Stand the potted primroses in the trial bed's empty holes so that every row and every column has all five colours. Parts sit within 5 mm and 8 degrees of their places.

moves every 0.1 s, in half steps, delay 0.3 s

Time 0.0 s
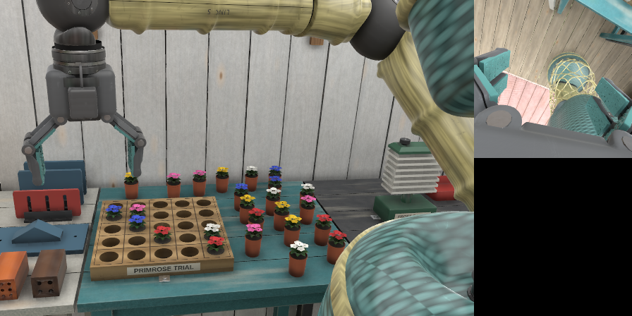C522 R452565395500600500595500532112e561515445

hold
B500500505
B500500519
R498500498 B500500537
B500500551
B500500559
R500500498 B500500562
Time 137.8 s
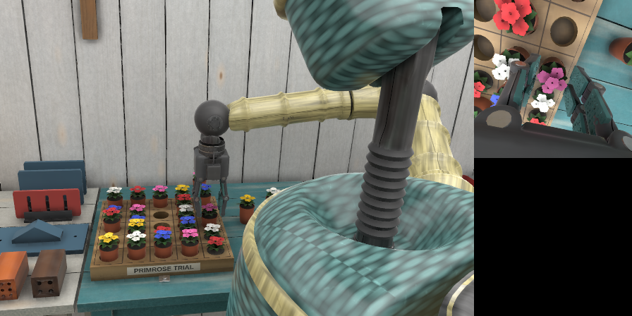C522 R491630506499600500598500518047e611561516

R603498530
R605500528
R603500530500498498500e601540462
R603504530e591544460
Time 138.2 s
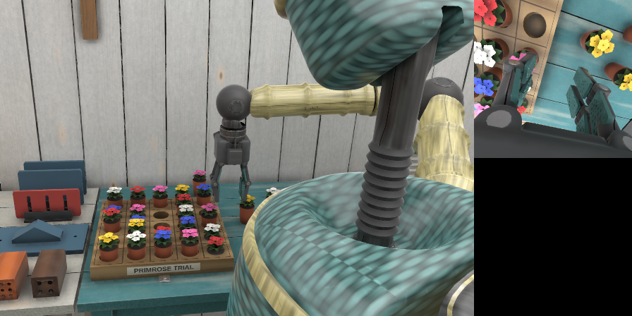C522 R508626511499600500598501518057e631565511

R595510526e581544461
R567516517
R536520511
R512514504
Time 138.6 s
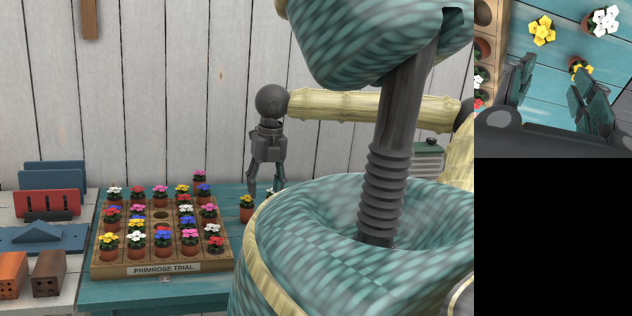C522 R531626518499600500598501519057e652574502

hold
hold
hold
R498524500
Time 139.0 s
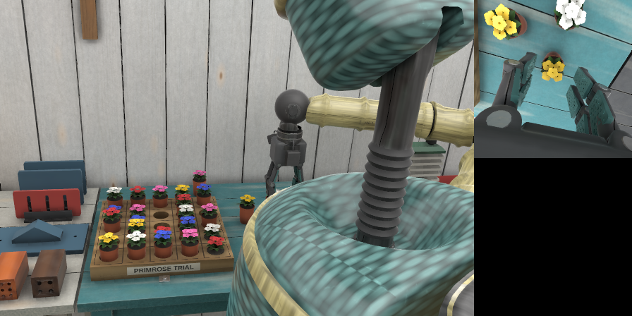C522 R538629520500600500598500519057e656577499

R498550500
R500560500
R500556500500500500490
R500538498
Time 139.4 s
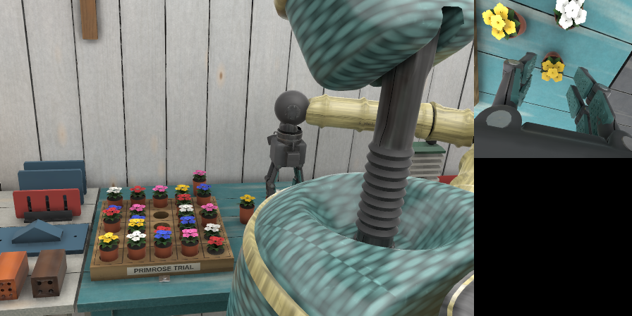C522 R538635520500600500598500518057e656578500

R498516498
R498504500
hold
hold
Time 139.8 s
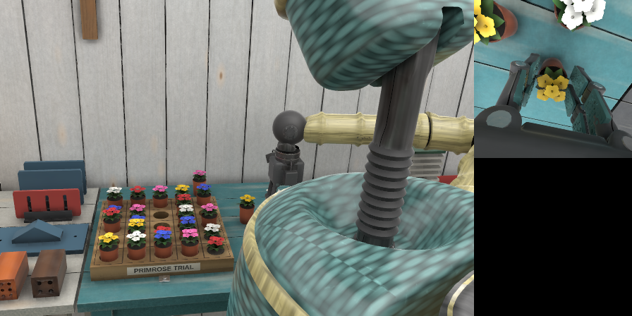C522 R538643520500600500598500518047e656580500

R500500498500500500489
hold
hold
hold
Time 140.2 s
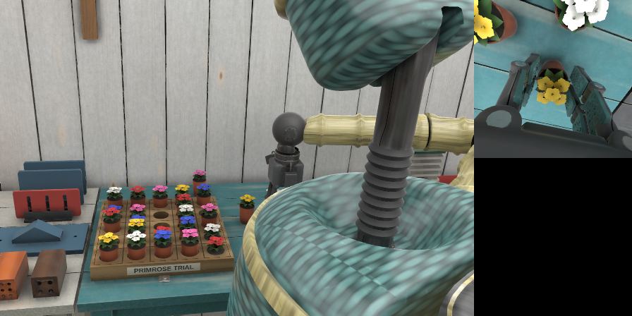C522 R538644520500600500598500519046e656580500

R500488500
R500470500
R496444498
R492416496
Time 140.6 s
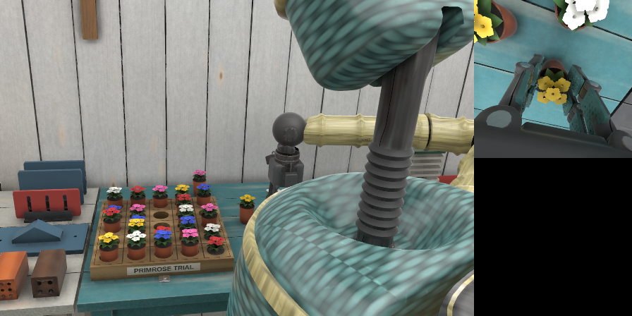C522 R538643520500600500598500519038e656580500

R476406493
R449416486
R425434481e431456533
R409456477
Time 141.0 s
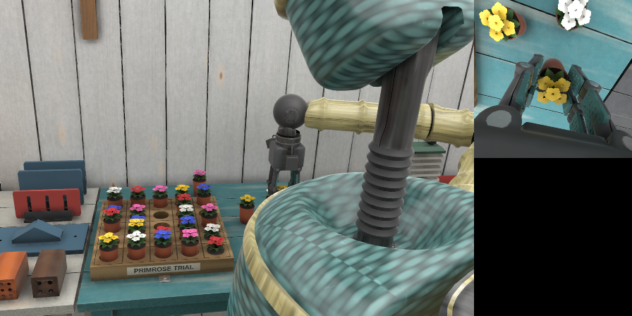C522 R535625519500600500598500519038e654574500

R401476474
R399488474
R397494474
R397498474
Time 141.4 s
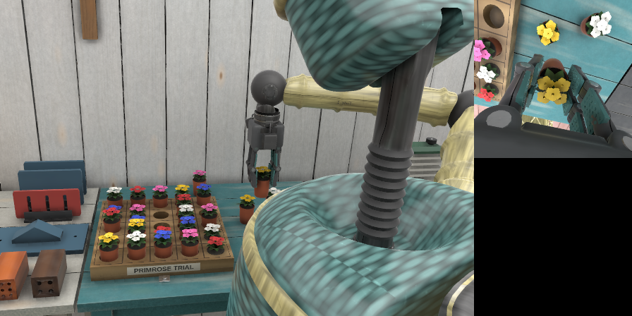C522 R518617515500600500598500518038e637564508

R397500474500502502500e401476524
R399500474e401480520
R399500474e399482516
R399500474e396482510
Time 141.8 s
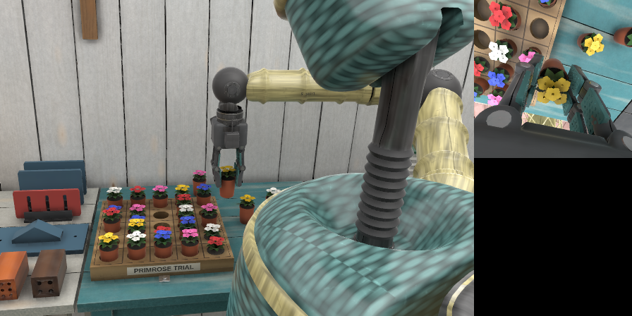C522 R495616509501600500598499518038e615556514

R399502474e398486506
R403502476e402486502
R423512481e422496501
R451530488e450510504
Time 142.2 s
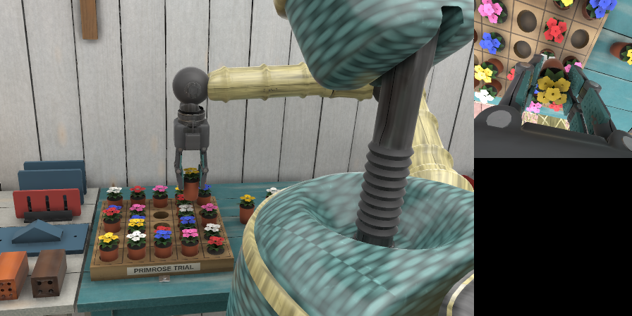C522 R473616504501600500598500518038e592552516

R478540495
R494538500
R500526500
R500512500
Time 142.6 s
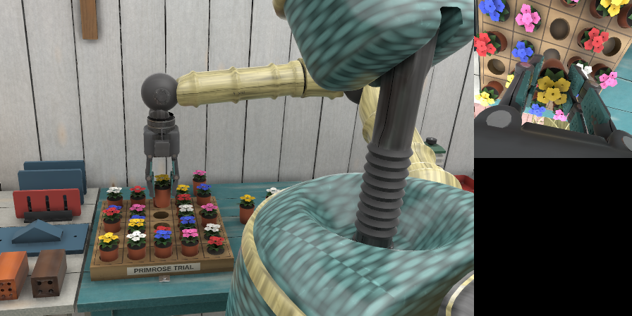C522 R461623501500600500598500517038e579553517

hold
hold
hold
R500522498
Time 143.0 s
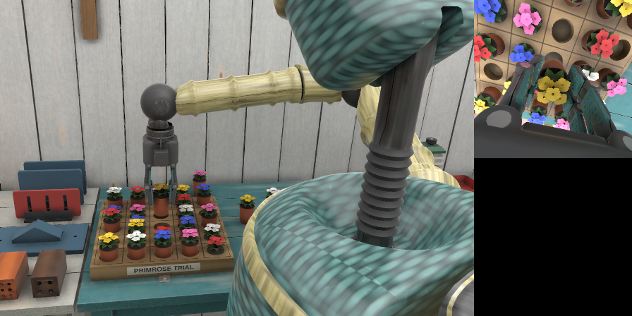C522 R461625501500600500598500518038e579555517

R500544498
R500546500
R500534500
R500528498
R500526498
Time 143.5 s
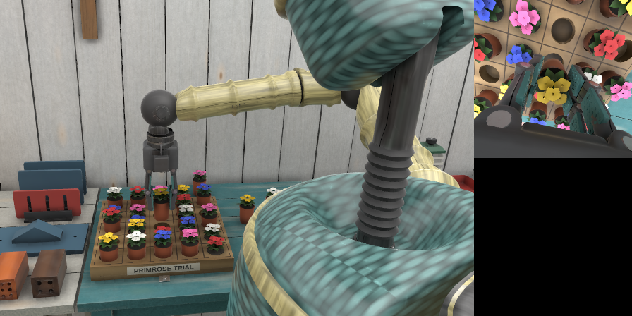C522 R461631501500600500598500518038e578558518

R500524500
R500522500
R500514500
R500508500
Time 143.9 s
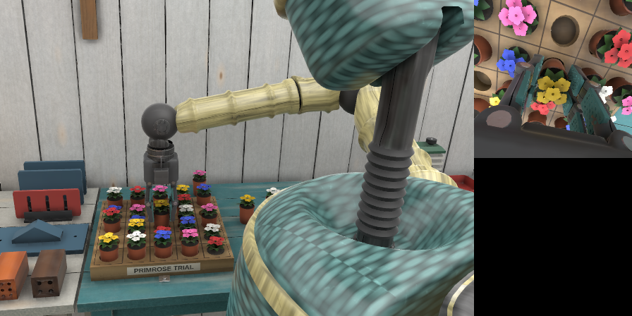C522 R461638501500600500598500518038e578560519

hold
hold
hold
hold
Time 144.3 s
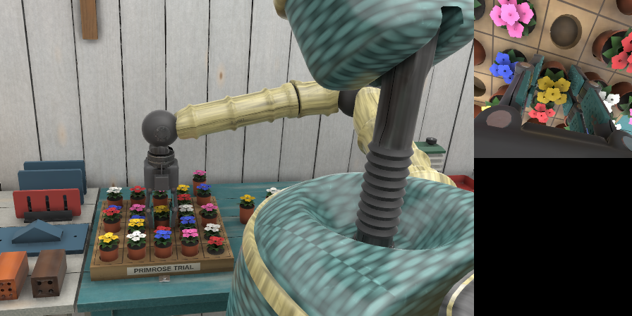C522 R461641501500600500598500518038e577561519

R498502498500500500508
hold
R500500500
hold
R500488500
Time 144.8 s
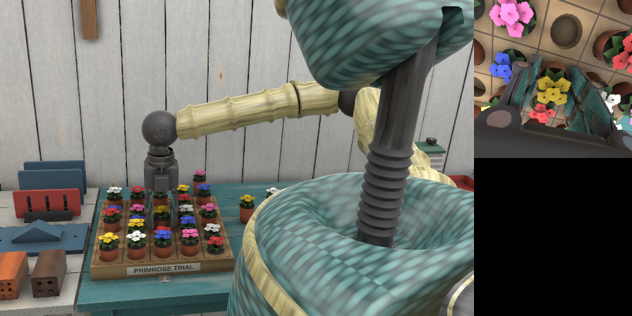C522 R461641501500600500598500518046e577561519

R500468498
R500444500
R504424502e510474492
R524430511500500498510
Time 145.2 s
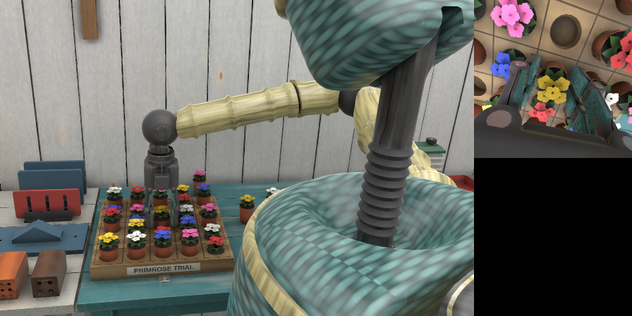C522 R461638501500600500598500518047e578560519

R555458526
R582482539500500500500
R594494546
R598498546
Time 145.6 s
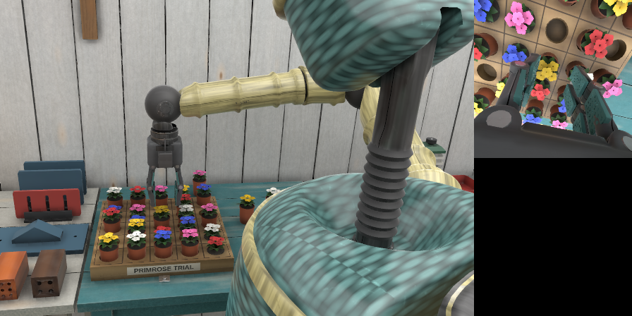C522 R469624505500600500598500518056e585555517

R596500546
R598500546e598528488
R598500548
R596506546
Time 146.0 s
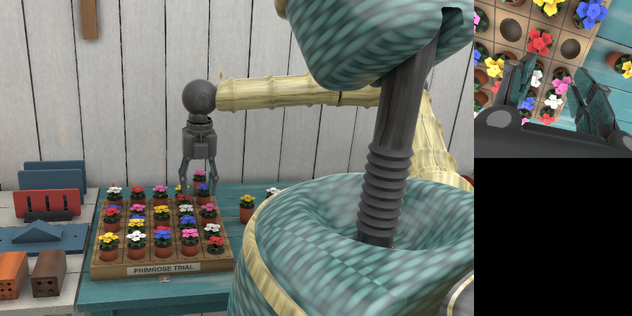C522 R488624514500600500598500518056e607558516

R592512545500498498500
R571518535
R543526520
R518524507
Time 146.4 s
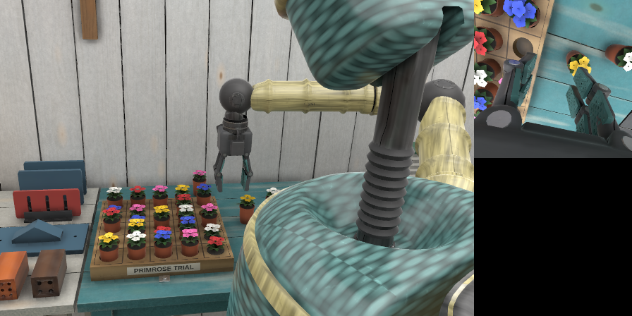C522 R509625524500600500598500518056e628565512

hold
hold
R498498500
hold
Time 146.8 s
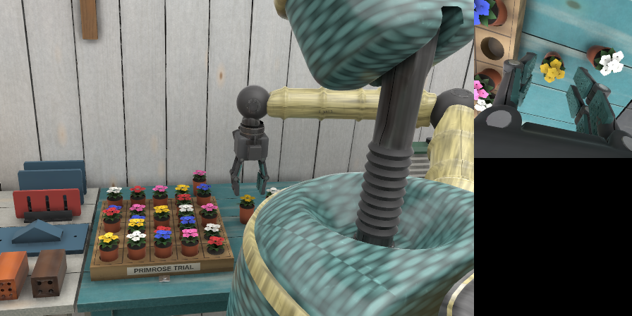C522 R515630527500600500598500519056e634568510

hold
R498524498
R498548500
R498560502
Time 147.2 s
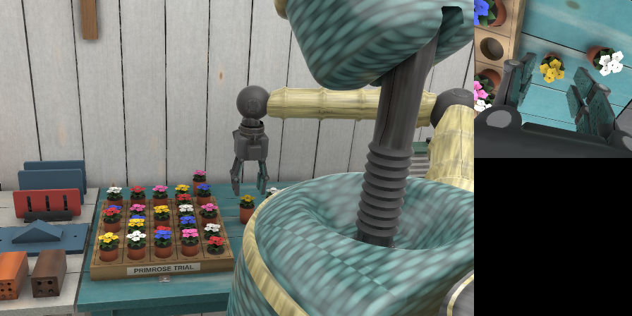C522 R515630527500600500598500519056e634568510

R500556500500500500490
R500538498e502520504
R500518498
hold
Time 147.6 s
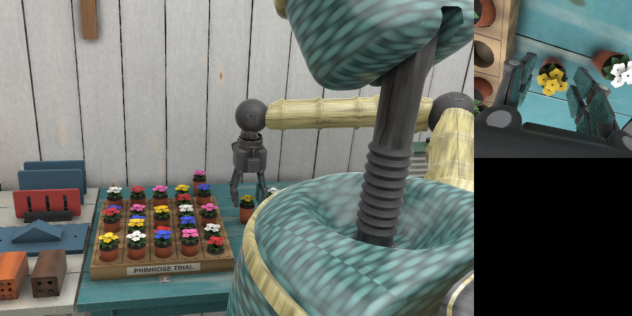C522 R515641528501600500598500519052e633571511

hold
R500498500500500500489
hold
hold
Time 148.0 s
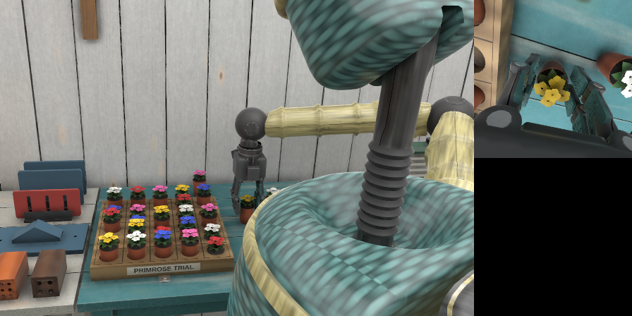C522 R515644528500600500598500519046e633573512

R498500498
R498496498
R498478498
R496456498
R484428495
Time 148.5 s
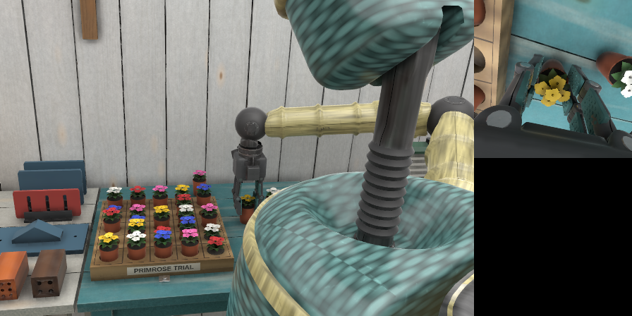C522 R515644528500600500598500519038e633573512

R468410491
R439420484
R417444477500502500500
R403474476e409474522
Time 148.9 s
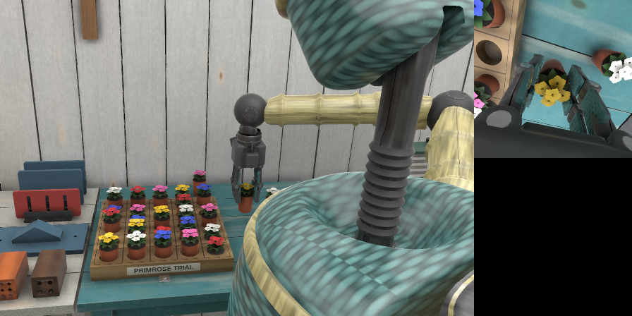C522 R511629527500600500598500519038e630566512

R405496478
R433514485
R466520491
R490516496
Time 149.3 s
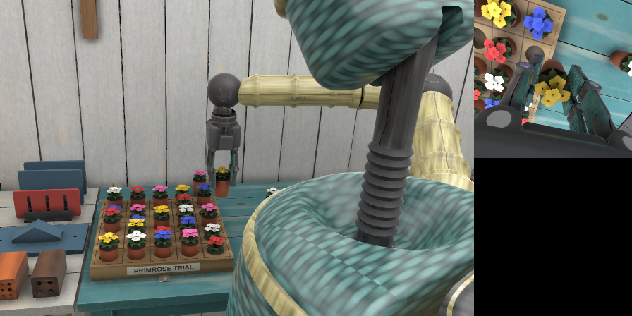C522 R492622522501600500598499518038e611560516

hold
R500500498
hold
hold
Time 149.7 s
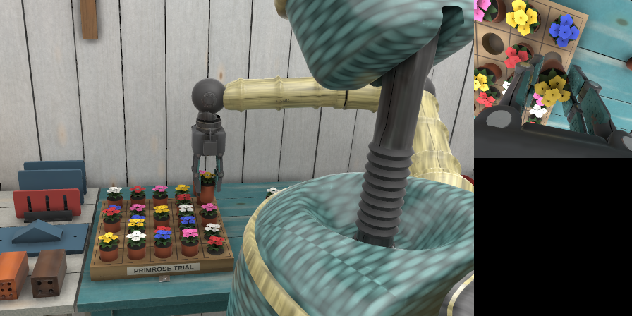C522 R488625521500600500598500518038e607560517

hold
R498522500
R498542500
R500544500
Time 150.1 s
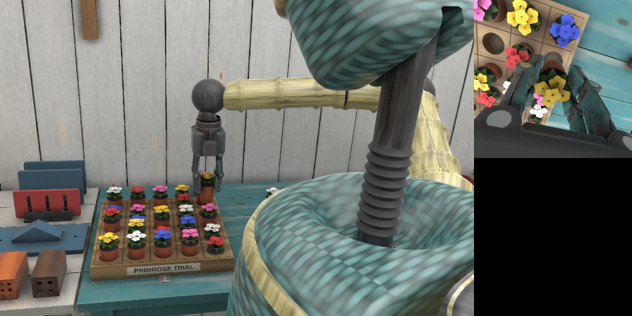C522 R488625521500600500598500518038e607560517

R500534500
R500528498
R500524498
R500524500
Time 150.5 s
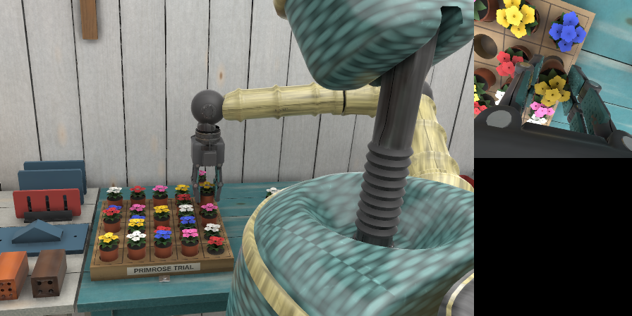C522 R488634521500600500598500518038e606563518

R500522500
R498516500
R498508498
hold
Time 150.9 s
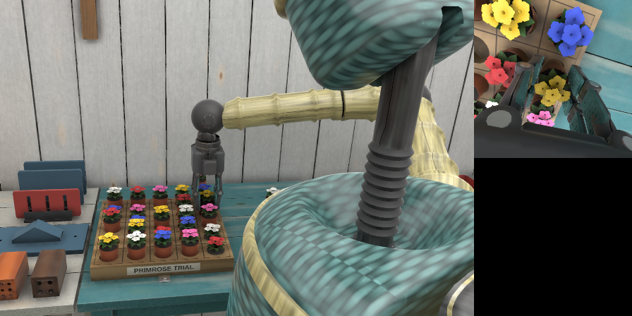C522 R488640521500600500598500518038e606565518

hold
hold
R500500500500500500510
R500500500502500500508
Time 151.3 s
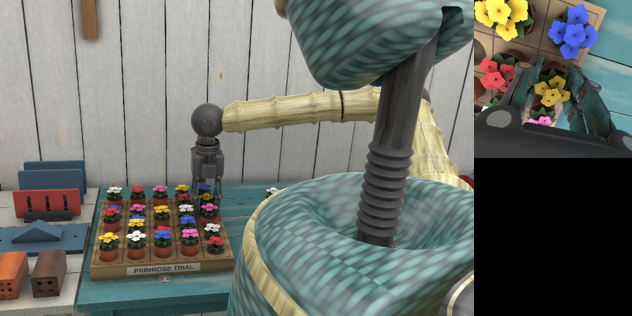C522 R487641521500600500598500518038e606565518

hold
hold
R500496498
R500482498
R500464498
